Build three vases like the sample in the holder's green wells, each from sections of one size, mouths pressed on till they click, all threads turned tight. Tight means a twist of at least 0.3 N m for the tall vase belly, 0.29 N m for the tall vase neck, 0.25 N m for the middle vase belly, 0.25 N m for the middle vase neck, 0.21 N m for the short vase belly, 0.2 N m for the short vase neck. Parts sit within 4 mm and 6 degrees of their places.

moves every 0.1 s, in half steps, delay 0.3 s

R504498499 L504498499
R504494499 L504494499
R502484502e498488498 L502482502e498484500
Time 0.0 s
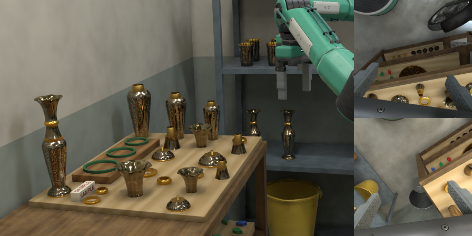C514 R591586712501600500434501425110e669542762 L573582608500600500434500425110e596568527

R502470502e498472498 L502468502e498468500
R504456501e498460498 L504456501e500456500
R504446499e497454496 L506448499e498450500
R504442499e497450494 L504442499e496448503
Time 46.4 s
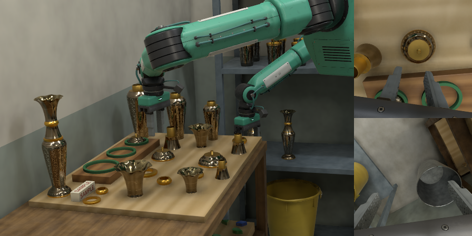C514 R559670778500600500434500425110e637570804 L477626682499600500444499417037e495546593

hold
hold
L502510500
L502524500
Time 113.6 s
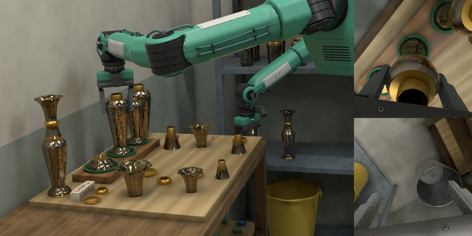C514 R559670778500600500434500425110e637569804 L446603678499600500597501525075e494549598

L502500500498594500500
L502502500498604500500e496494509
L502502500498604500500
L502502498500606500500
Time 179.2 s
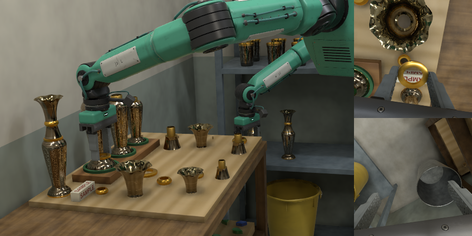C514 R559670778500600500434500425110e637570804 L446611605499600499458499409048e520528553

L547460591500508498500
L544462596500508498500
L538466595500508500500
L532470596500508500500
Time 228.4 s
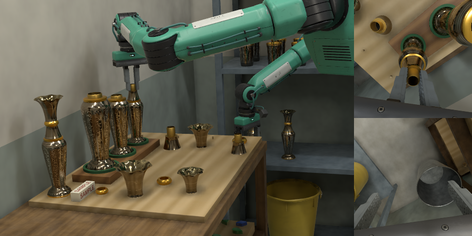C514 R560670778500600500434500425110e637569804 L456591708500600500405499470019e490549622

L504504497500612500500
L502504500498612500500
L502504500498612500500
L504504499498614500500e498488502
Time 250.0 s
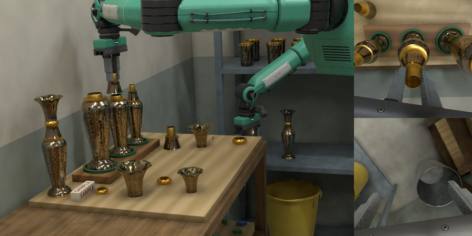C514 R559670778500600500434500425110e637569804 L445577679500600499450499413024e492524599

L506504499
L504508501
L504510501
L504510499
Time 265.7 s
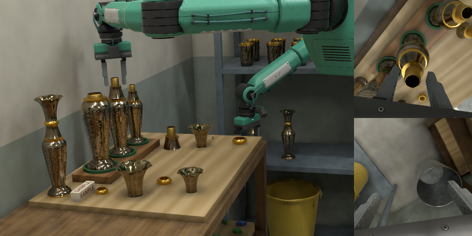C514 R559670778500600500434500425110e637569804 L446581679500600499597500524044e492526598

L502496500500500500500
hold
hold
L504498499500500500460
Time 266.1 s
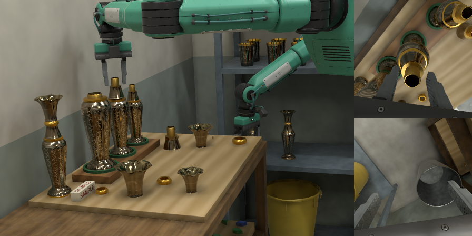C514 R559670778500600500434500425110e637569804 L446581678499600499597501524044e492525597

L504498499500500500460
L504498499500500500471
hold
L504498501500524500500
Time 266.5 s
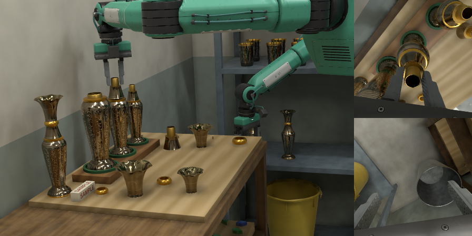C514 R559670778500600500434500425110e637569804 L446581678500600499597500524023e492526597

L504500501500566500500
L504500501500594500500e497498509
L504502499500604500500
L504502499500606500500
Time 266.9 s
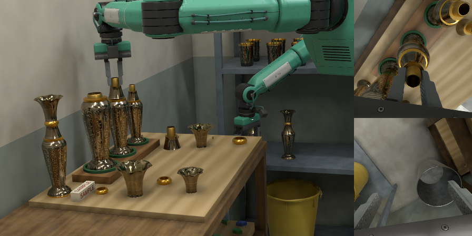C514 R559670778500600500434500425110e637569804 L446581679500600499600500502023e492526598

L504504499500606498500
L504504499500606498500e497498509
L504504499498606498500
L504502499498606498500
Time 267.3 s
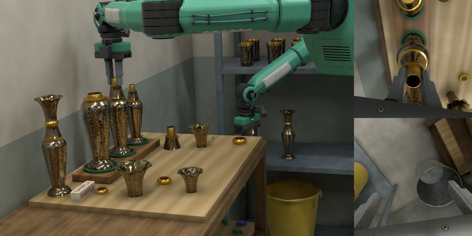C514 R559670778500600500434500425110e637569804 L446581678499600500573501432023e492526597

L504504499498606498500
L506504499498606498500
L506504497498606498500e497500509
L506504497498606498500
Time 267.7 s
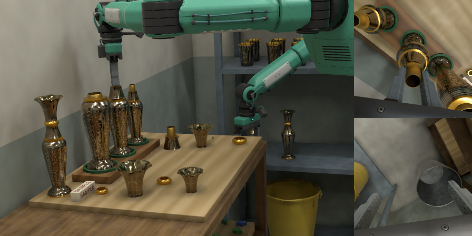C514 R559670778500600500434500425110e637569804 L446581679499600500504500400023e492526597

L504504497498606498500
L504504497496606499500e496498513
L504504497496606499500
L504502497496606499500
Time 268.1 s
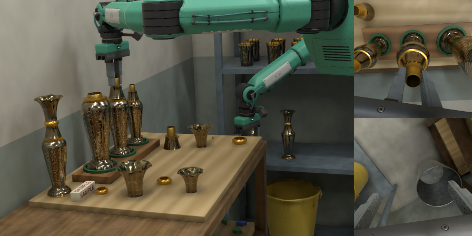C514 R559670778500600500434500425110e637569804 L446581679499600501432500427023e492526597

L504502497498604498500
L504504497498606500500e497498509
L504502497498606500500
L504502497498606500500
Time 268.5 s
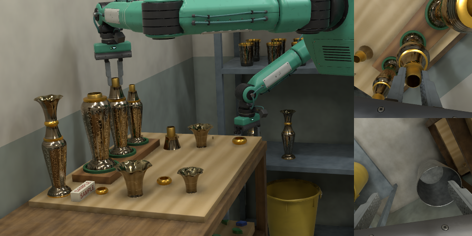C514 R559670778500600500434500425110e637569804 L446581679500600500400500495023e492526597

L504504497498606500500
L504502497498606500500e497498509
L504502497498604500500
L504502497498604500500
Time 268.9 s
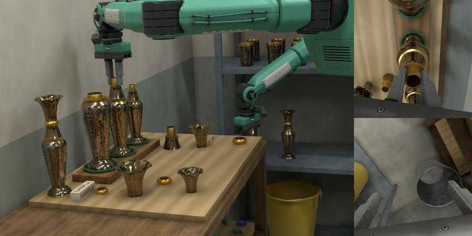C514 R559670778500600500434500425110e637569804 L446581679499600500426500568023e492526597

L502502498498606500500
L502502498498606500500e497498509
L504500497498604500500
L504500497498606500500
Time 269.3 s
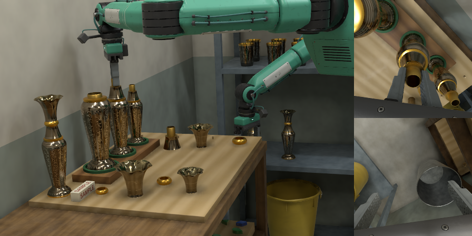C514 R559670778500600500434500425110e637569804 L446581679500600500495500600023e492527597

L502498500498606500500
L502498500498582500500
L504498499498540500500
L504498499498510500500
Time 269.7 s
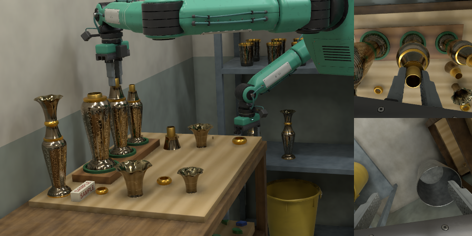C514 R559670778500600500434500425110e637569804 L446581679500600500567500574023e492527597

hold
hold
hold
L504498499498500500521
hold
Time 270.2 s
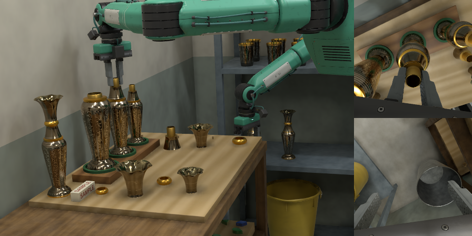C514 R559670778500600500434500425110e637569804 L446581679500600500579500561023e492527597

hold
L502496500
L502496500500492500500
L504496499500456500500e499492506
L504498499500416502500
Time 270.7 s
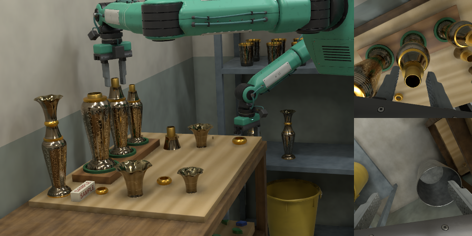C514 R559670778500600500434500425110e637569804 L446581679500600499579501561044e492527597

L504496501500396502500
L502496502500392502500
L502498500500392500500e497500509
L504500499500392500500
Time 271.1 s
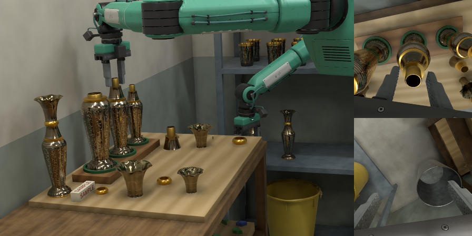C514 R559670778500600500434500425110e637569804 L446581678499600499548501588044e492526597

L504498499500392502500
L504498499500392502500e499496506
L504496501500392502500
L504496501500392500500
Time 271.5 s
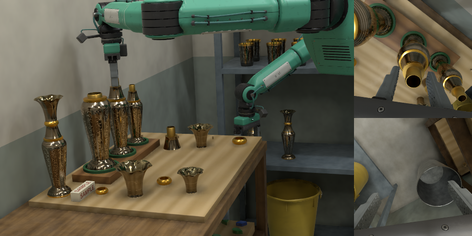C514 R559670778500600500434500425110e637569804 L446581679500600499470501595044e492527597

L502496500500392500500
L502498500500392502500e497496509
L504498499500392502500
L504496501500392502500
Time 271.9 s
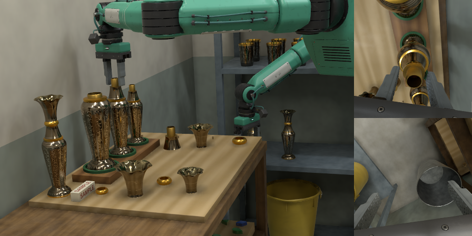C514 R559670778500600500434500425110e637570804 L446581679499600499415500553044e492526597

L504498499500390500500
L502498500502392500500e497496509
L502498500500392502500
L504496499500392502500
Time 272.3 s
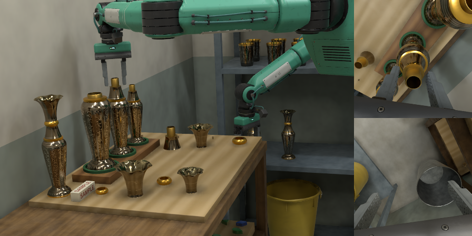C514 R559670778500600500434500425110e637569804 L446581679499600499406499466044e492526598

L506496501500392502500
L504498499500392502500
L502498502502394502500e497494509
L502498500502392500500
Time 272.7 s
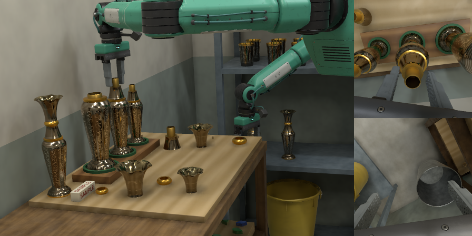C514 R559670778500600500434500425110e637570804 L446581678499600499459499409044e492526597

L502494500500392500500
L504496499500390500500
L504498501500392502500
L504498499500392502500e499498504
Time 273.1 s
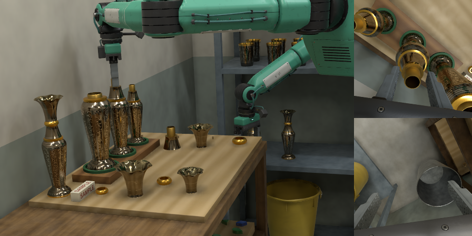C514 R559670778500600500434500425110e637570804 L446581678500600499537500407044e492526598

L504496499500392502500
L504496499500400502500
L504498501500436502500
L502498502
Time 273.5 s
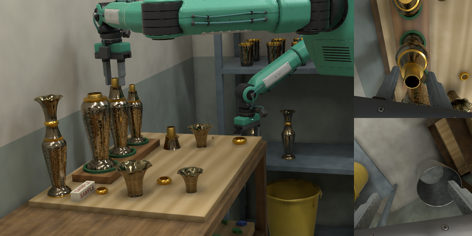C514 R559670778500600500434500425110e637569804 L446581678500600499593500462044e492526597

hold
hold
L504498499500500500460
L504498499500500500460
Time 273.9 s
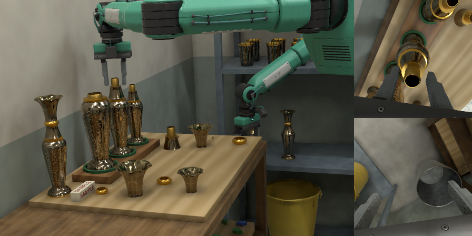C514 R559670778500600500434500425110e637569804 L446581679499600499600501500044e492526597

L504498499500500500460
L504496499500500500476
L504500499
L504504501
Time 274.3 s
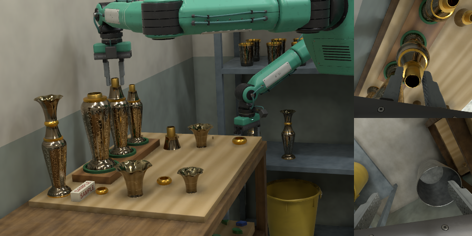C514 R559670778500600500434500425110e637569804 L446581678499600499600501500024e492526597

L504510501
L502514500
L502516500
hold
L504516499500506500500
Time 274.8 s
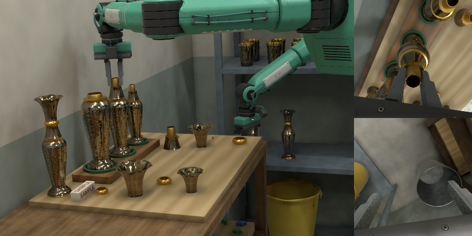C514 R560670778500600500434500425110e637569804 L446581679499600499600501500023e492526598

L504518499500540500500
L502518500500576498500
L502518500500594498500
L504516499500598498500
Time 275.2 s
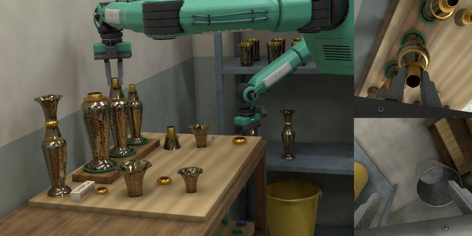C514 R560670778500600500434500425110e637569804 L446581679499600499600501495023e492527598

L504516499500598498500
L504516499500598498500
L506516499500598498500
L506516499498598498500
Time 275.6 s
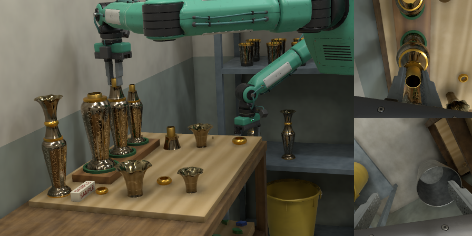C514 R560670778500600500434500425110e637569804 L446581679499600499575501434023e492528598

L504518499498598498500
L504518497497598496500
L504516497498598498500
L506518497498598498500
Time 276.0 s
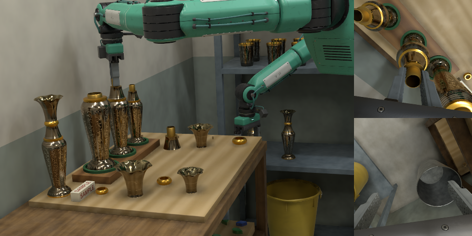C514 R560670778500600500434500425110e637569804 L446581679498600500513500401023e492529598

L504518497498598498500
L504518497498598498500
L504518497496596499500
L504516497496598499500
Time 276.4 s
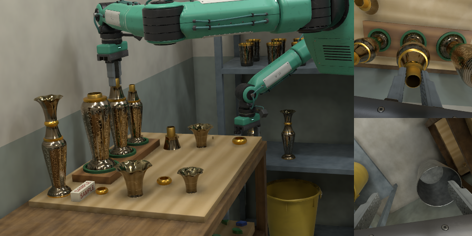C514 R560670778500600500434500425110e637569804 L446581679499600500452500412023e492530597

L504518497498598498500
L503518495498598498500
L503518495498598500500
L504518497496600501500
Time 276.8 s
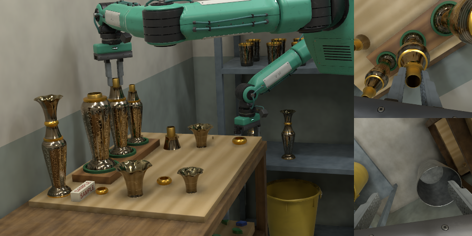C514 R560670778500600500434500425110e637569804 L446581679499600500404499474023e492531598

L502518498496598501500
L501518496498596498500
L503518495498596498500
L504516497498584500500
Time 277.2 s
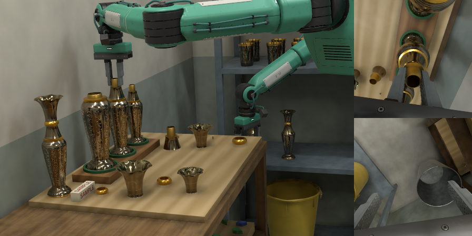C514 R560670778500600500434500425110e637569804 L446581679499600500410499543023e492532598

L502514498498568500500
L504512497498546500500
L502514498498528500500
hold
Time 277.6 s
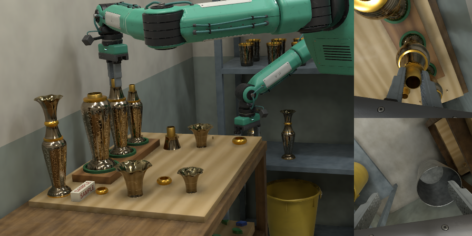C514 R559670778500600500434500425110e637569804 L446582679499600500453500588024e492532598

hold
L502514498500504500500
hold
L500500500500500500500
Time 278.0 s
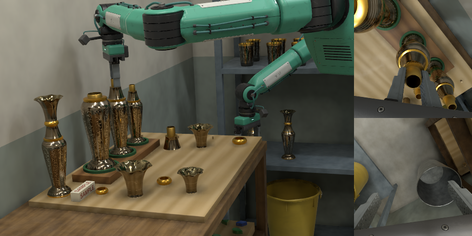C514 R560670778500600500434500425110e637569804 L446582679499600500467500594023e492533598

hold
hold
hold
hold
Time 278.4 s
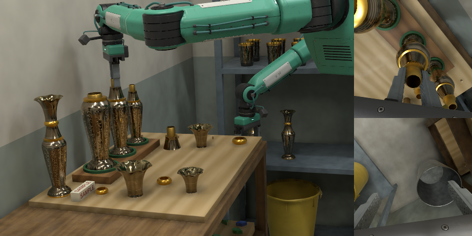C514 R559670778500600500434500425110e637569804 L446582679500600500467500595023e492533598

L504496499500500500500
hold
hold
hold
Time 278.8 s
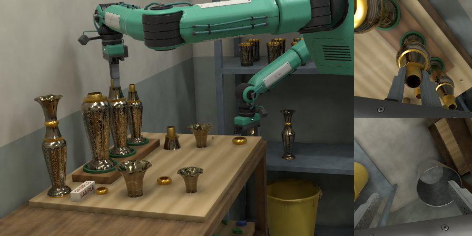C514 R559670778500600500434500425110e637569804 L446582679500600500467500595023e492533598

L504498501500500500528
hold
hold
L502498500
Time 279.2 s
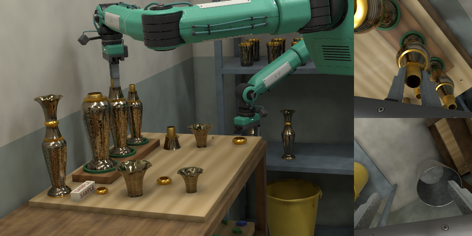C514 R559670778500600500434500425110e637569804 L446582679500600500467500595024e492533598

L502496500
L504490497498502500500
L504480497498504502500
L504460499
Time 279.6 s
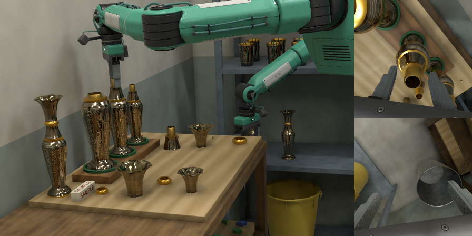C514 R559670778500600500434500425110e637569804 L446582679500600500467500595051e492533598

L509442503500498500500
L523452514500492500500
L539476525500486500500
L553504537500476500500
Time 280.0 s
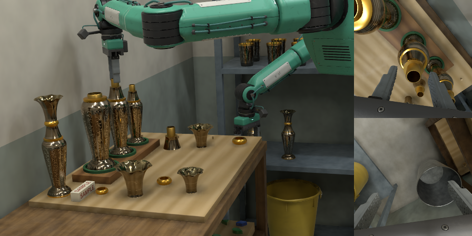C514 R559670778500600500434500425110e637569804 L447575679499600499468500595051e492530598

L560524542500466500500
L563540543500462500500e495512519
L563546543500462500500
L562550541500460500500
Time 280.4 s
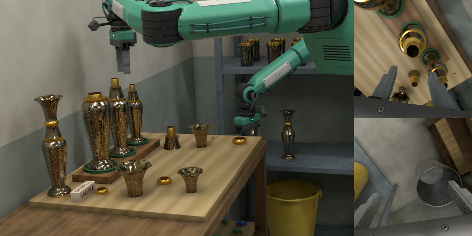C514 R559670778500600500434500425110e637569804 L456574686499600499453500588051e491531601

L560552540502460500500
L560556540502462500500
L556558539500462500500
L553560537500460500500
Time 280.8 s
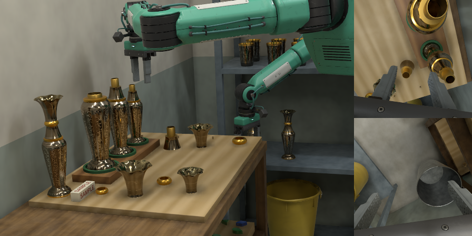C514 R559670778500600500434500425110e637569804 L467584694499600499432500573051e490534604

L551564535502460500500
L546568530502462500500e499530531
L539572523500462500500e500528533
L528574517500466500500
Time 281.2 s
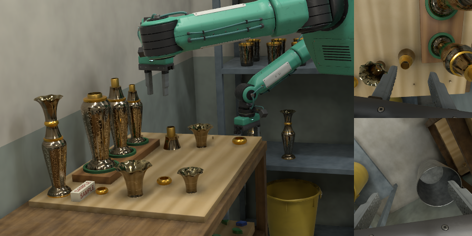C514 R559670778500600500434500425110e637569804 L480599703499600499412500547051e490542611

L518572511502470500500
L511556506502480500500
L506538501500490500500
L502518500
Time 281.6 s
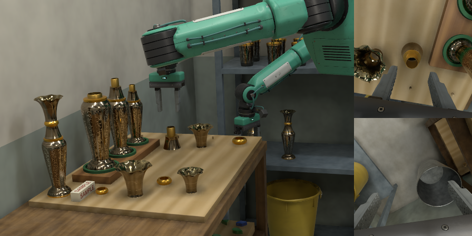C514 R559670778500600500434500425110e637569804 L486615708499600499403500523051e490548616

hold
hold
hold
hold
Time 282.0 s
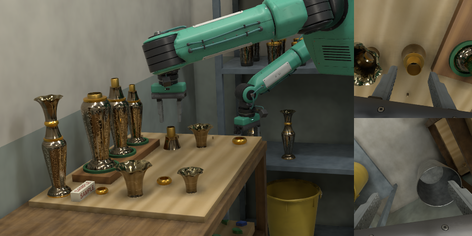C514 R559670778500600500434500425110e637569804 L486621708499600499402500519051e491551617

hold
L502498500
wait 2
L500510498
L500524498
L500538500
L502542500
L502538500
